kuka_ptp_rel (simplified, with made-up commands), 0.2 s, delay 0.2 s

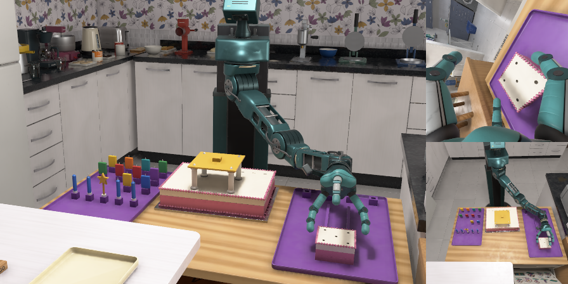R joints -31 60 39 -95 -42 -88, 808 258 104, 86 -12 -50, -48 17 -86, 136, tips 0 -77 153, 66 38 153, -66 38 152. Torso joints 475. Base. Camera 1989 38 653, -95 -7 -29, -8 100 1

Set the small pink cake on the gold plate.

PTP_REL {A1 0.05, A2 0.03, A3 -0.44, A4 -0.40, A5 0.03, A6 0.56}
GRIP(136.2)
SET_torso({t1 1.2})
